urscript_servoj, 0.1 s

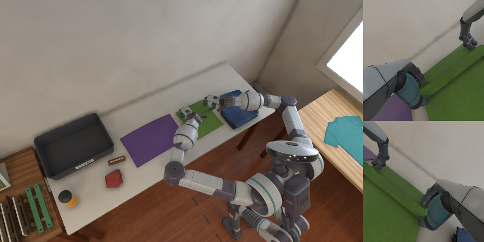R joints 118 42 -84 104 45 -66 62, 865 -89 35, 15 2 -99, 98 14 15, 35, tips 21 30 153, 30 85 155, 6 86 154. L joints 130 47 -99 104 49 -57 64, 868 146 38, 16 -1 -99, -98 14 -16, 34, tips 21 -31 153, 30 -85 155, 6 -85 154. Torso joints 273. Base. Camera 115 837 1546, 41 -36 -84, -56 -83 8
servoj([2.0654, 0.7252, -1.4745, 1.8080, 0.7813, -1.1523, 1.0795]) # right
rq_move(181) # right
set_thumb([0.021, 0.030, 0.153]) # right
set_index([0.030, 0.085, 0.155]) # right
set_middle([0.006, 0.086, 0.154]) # right
servoj([2.2644, 0.8121, -1.7301, 1.8154, 0.8622, -0.9930, 1.1194]) # left
rq_move(182) # left
set_thumb([0.021, -0.031, 0.153]) # left
set_index([0.030, -0.085, 0.155]) # left
set_middle([0.006, -0.085, 0.154]) # left
set_torso([0.273])
set_base([0.000, 0.000, 0.0000])

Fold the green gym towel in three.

servoj([2.0798, 0.7125, -1.4775, 1.7792, 0.8739, -1.1828, 1.0360]) # right
servoj([2.2870, 0.7936, -1.7446, 1.7836, 0.9843, -1.0191, 1.0572]) # left
set_middle([0.006, -0.086, 0.155]) # left
set_torso([0.274])
